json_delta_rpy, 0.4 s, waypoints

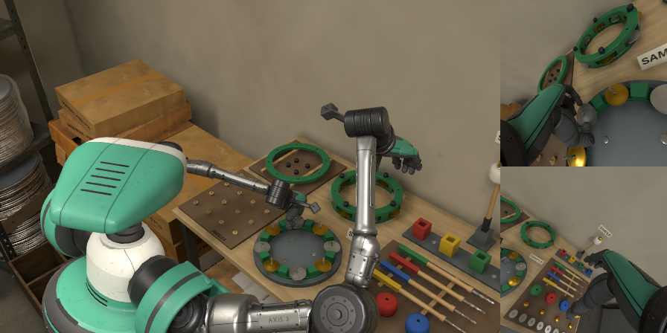R 536 -307 417, 0 0 -100, 100 0 0, 96, tips 15 -12 123, 21 106 124, 4 106 125, -13 107 122, -28 104 102. L 610 22 32, 0 7 -100, -94 -33 -3, 22, tips 17 -20 107, 17 -72 108, 6 -43 69, -10 -41 61, -21 -40 55. Base. Camera -223 -769 1107, 52 61 -60, 73 -68 -6

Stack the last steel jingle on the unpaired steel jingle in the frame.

{"right": {"position": {"x": -0.1, "y": 0.3, "z": 0.1}}, "left": {"position": {"x": 0.2, "y": 0.9, "z": -8.4}, "rotation": {"roll": -0.1, "pitch": 0.0, "yaw": 0.0}, "grip": 0.21, "thumb": {"thumb_x": -0.5, "thumb_y": -0.5, "thumb_z": -0.6}, "index": {"index_x": 0.0, "index_y": 1.0, "index_z": 0.0}, "middle": {"middle_x": 0.0, "middle_y": 0.0, "middle_z": 0.3}, "ring": {"ring_x": -0.1, "ring_y": 0.0, "ring_z": 0.3}, "little": {"little_x": 0.3, "little_y": 0.3, "little_z": -0.1}}}
